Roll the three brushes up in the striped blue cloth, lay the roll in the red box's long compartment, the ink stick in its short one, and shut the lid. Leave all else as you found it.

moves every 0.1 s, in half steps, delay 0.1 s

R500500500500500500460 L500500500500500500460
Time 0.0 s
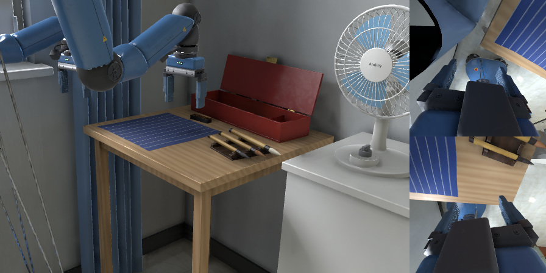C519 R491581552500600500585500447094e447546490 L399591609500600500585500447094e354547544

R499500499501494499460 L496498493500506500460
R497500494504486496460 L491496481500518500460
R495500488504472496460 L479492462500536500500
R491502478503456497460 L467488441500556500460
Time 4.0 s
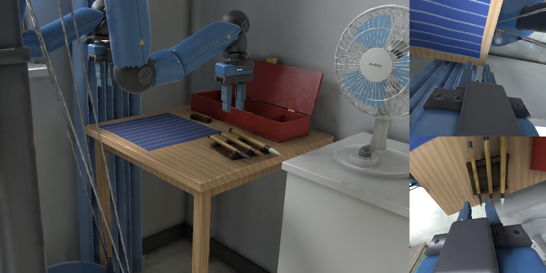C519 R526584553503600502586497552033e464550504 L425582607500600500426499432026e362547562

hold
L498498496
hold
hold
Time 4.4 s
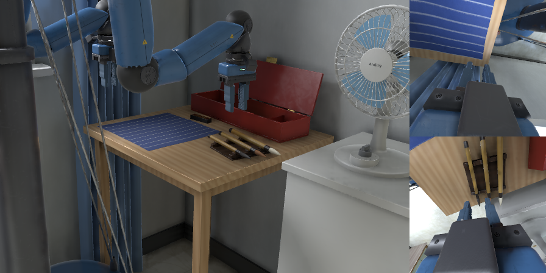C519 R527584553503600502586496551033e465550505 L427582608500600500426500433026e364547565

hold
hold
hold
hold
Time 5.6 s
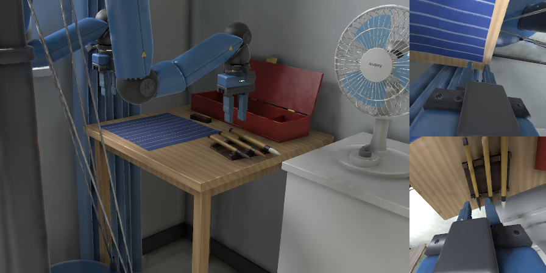C519 R527593553503600502586497551033e465557505 L427591608500600500426500433026e364553564

R500538500e500540500 L500538500e500540500
R500536500e500540500 L500536500e500540500
R500534500e502540501 L500536500e502540501
R500524500e503538502 L500524500e503540502
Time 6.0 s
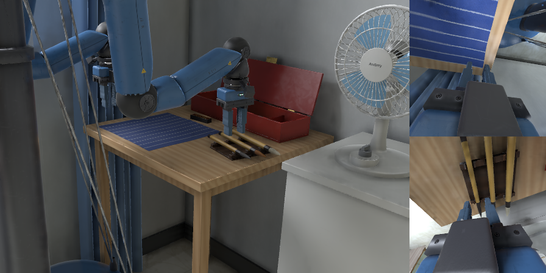C519 R527602553503600502586496551033e465566505 L427600608500600500426500433026e364562564

L500508500
hold
hold
hold
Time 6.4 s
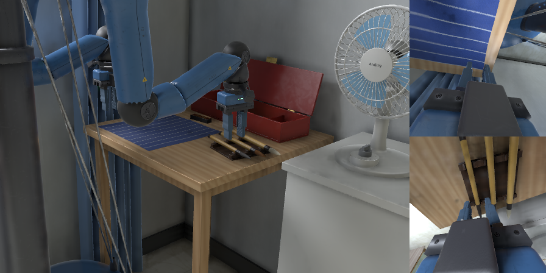C519 R527604553503600502586496551033e465571505 L427602608500600500426500433026e364567565

hold
R496516502499498502500
R493530503497498505500
R493536503497498505500
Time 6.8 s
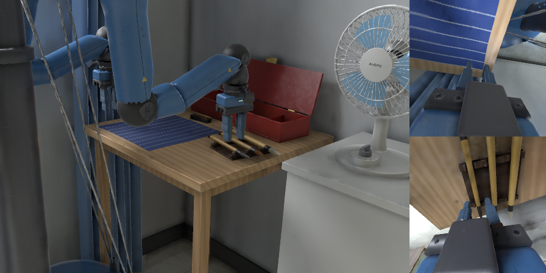C519 R526606553502600501586498552033e465571505 L427602608500600500426500433026e364567565

R496534502
R497530501
R498522499500500500500
R498512499
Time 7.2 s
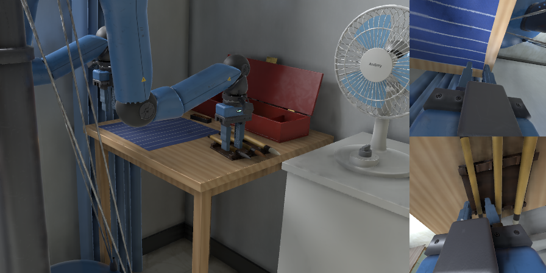C519 R526613554500600500585500552033e464571505 L427602608500600500426500433026e364567565

hold
R500500500
hold
R500500500500500500475
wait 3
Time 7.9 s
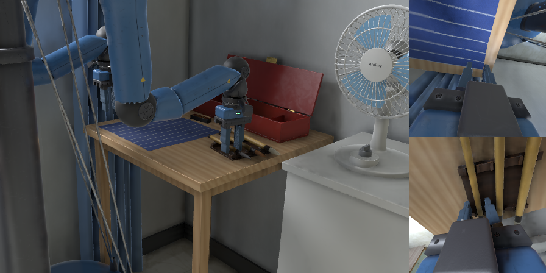C519 R526615554500600500585500552033e464571505 L427602608500600500426500433026e364567565

hold
hold
R500496500
R500478500
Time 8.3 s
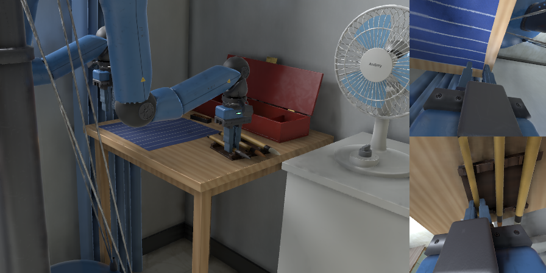C519 R526614554500600500585500552011e464571505 L427602608500600500426500433026e364567565

R498462503
R483456515502498497500
R463460529505496496500
R439474544504494498500
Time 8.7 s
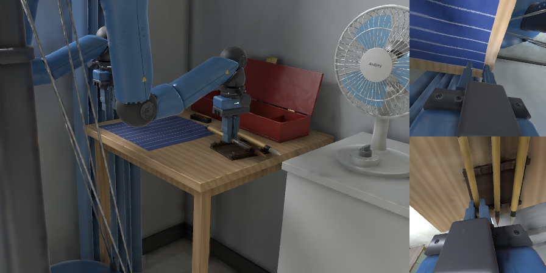C519 R524608555501600501585498553011e464571505 L427602608500600500426500433026e364567565

R422488559503494499500
R409496568502492501500
R403504571501492503500
R401506574501492503500
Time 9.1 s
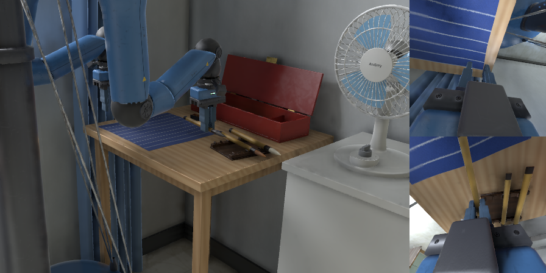C519 R505604569503600503582496558011e462571504 L427602608500600500426500433026e364567565

R399506576501492503500
R399506573498492503500
R400506571495492504500
R404508569495492504500
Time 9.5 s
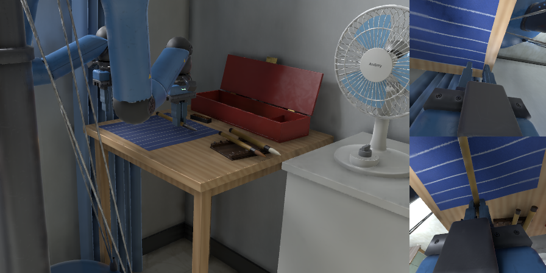C519 R483606585502600501578498562011e462570509 L427602608500600500426500433026e364567565

R414514564498492503500
R432524551502494501500
R453532536502496501500
R474538519
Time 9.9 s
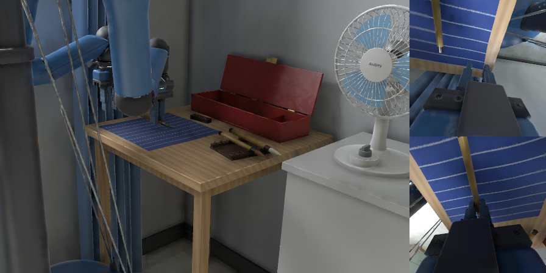C519 R467609597501600499575500566011e461569519 L427602608500600500426500433026e364567565

R490538508
R499532502
R500520500
R500510500
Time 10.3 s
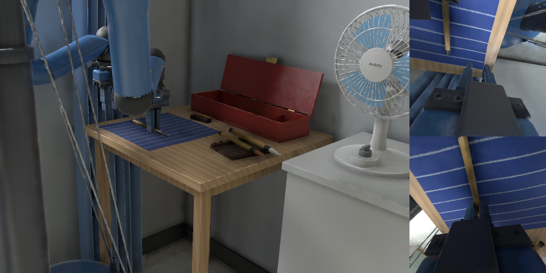C519 R464617599500600500574500567011e460569520 L427602608500600500426500433026e364567565

hold
hold
R500500500500500500511
hold
hold
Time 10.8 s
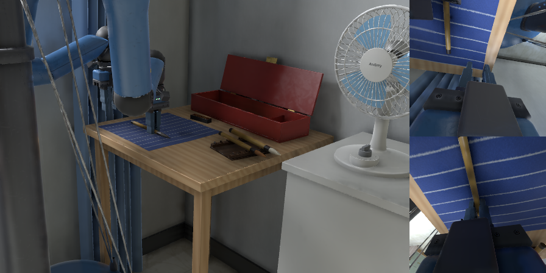C519 R464618599500600500574500567011e460569520 L427602608500600500426500433026e364567565

hold
R500496500
R500478500
R507460497
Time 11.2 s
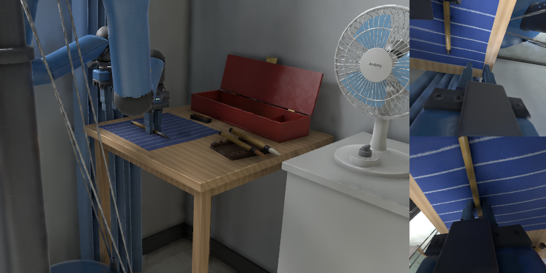C519 R464618599500600500574500567022e460569520 L427602608500600500426500433026e364567565

R529456485500502500500
R554460471500504500500
R575472457500506500500
R589482450500506500500
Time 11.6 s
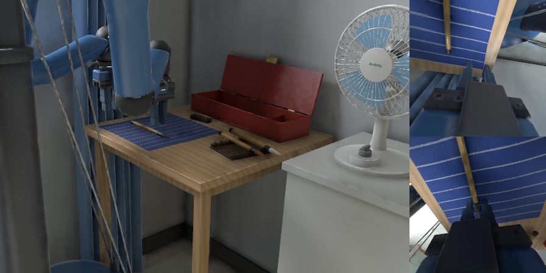C519 R470609596500600500575500566022e462569519 L427602608500600500426500433026e364567565

R598488446500508500500
R602492444500508500500
R605492443502508497500
R605492443504508493500
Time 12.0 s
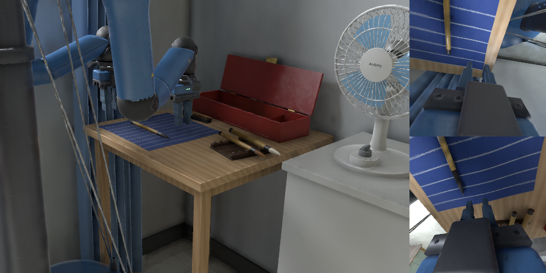C519 R491606584499600501579500561022e464570513 L427602608500600500426500433026e364567565

R605492443503508495500
R605492443499508497500
R604494445499508497500
R601496446498508499500
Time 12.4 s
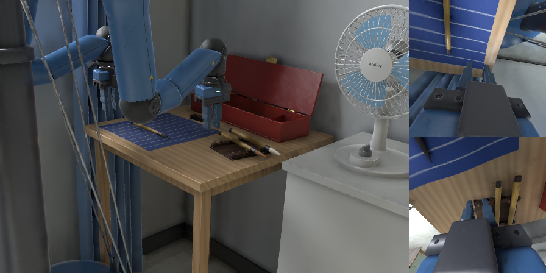C519 R511604574501600503582497557022e467570510 L427602608500600500426500433026e364567565

R589502450494506501500
R574508459493506503500
R545516474
R518522490
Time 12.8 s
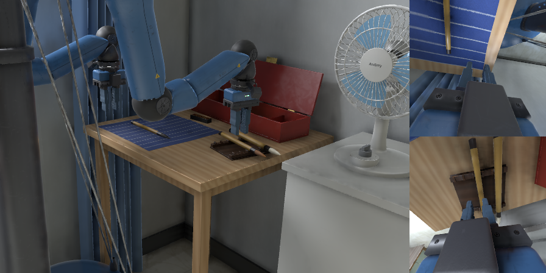C519 R533604561500600501585500552022e474569513 L427602608500600500426500433026e364567565

R504516498
hold
hold
hold
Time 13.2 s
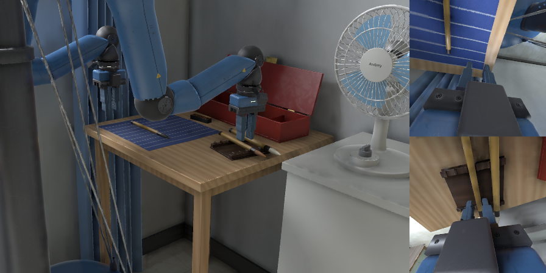C519 R536607560500600500586500552022e474569512 L427602608500600500426500433026e364567565

R500514500500500500511
R500530500
R499532502
R497526501
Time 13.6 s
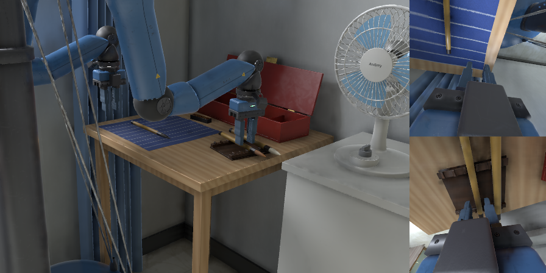C519 R536611560500600500586500552034e474569512 L427602608500600500426500433026e364567565

R498514499
hold
hold
R500500500500500500476
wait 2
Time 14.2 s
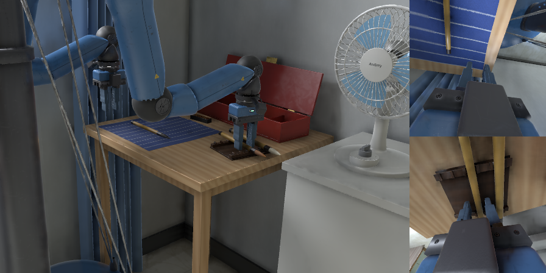C519 R535614560500600500586500552033e473569511 L427602608500600500426500433026e364567565

hold
hold
hold
R500496500
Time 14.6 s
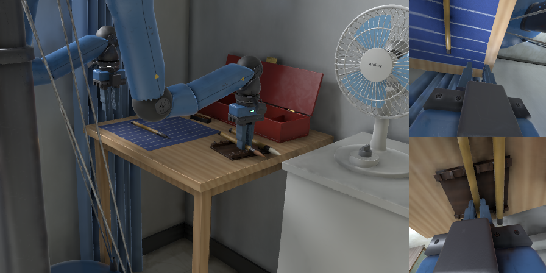C519 R535614560500600500586500552013e473569511 L427602608500600500426500433026e364567565

R500480500
R499464502
R482458510
R460460517500498500500
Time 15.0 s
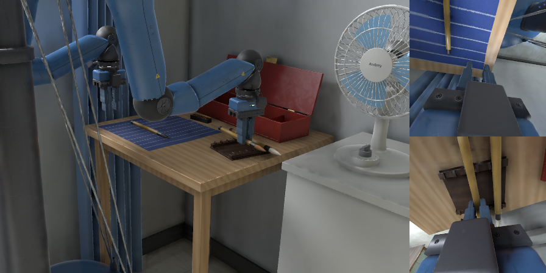C519 R535609560500600500586500552013e474569512 L427602608500600500426500433026e364567565

R438472527504496498500
R421484538505494496500
R405494544504492498500
R396502548502492501500
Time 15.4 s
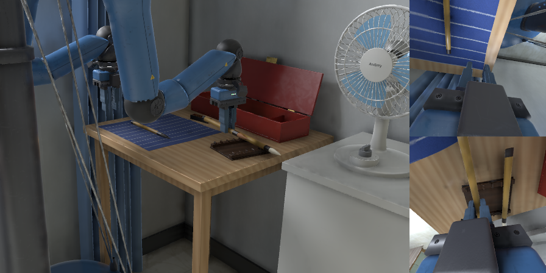C519 R520604567503600502584496555013e468570510 L427602608500600500426500433026e364567565

R392506550501492503500
R390506551501492503500
R391504549501492503500
R391504549501492503500
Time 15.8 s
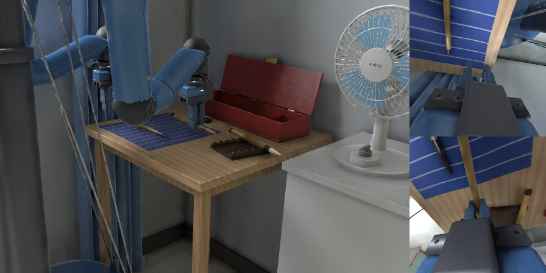C519 R496605578502600502580497560013e463571508 L427602608500600500426500433026e364567565

R391506549498492503500
R392506550495492504500
R400510545496492502500
R412516541499494502500
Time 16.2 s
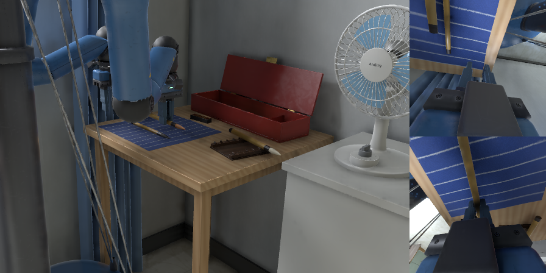C519 R472606588501600500576499564013e461570512 L427602608500600500426500433026e364567565

R433524531501496503500
R454530523
R475536513
R490538505500498500500
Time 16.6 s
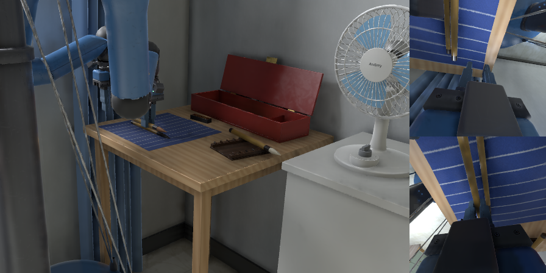C519 R459612595500600500575500566013e460570516 L427602608500600500426500433026e364567565

R497530501
R500518500
R501508498
hold
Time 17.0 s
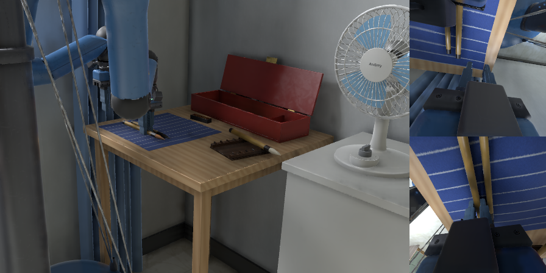C519 R459617595500600500574500567013e459570516 L427602608500600500426500433026e364567565

R502500501
hold
R500500500500500500510
hold
hold
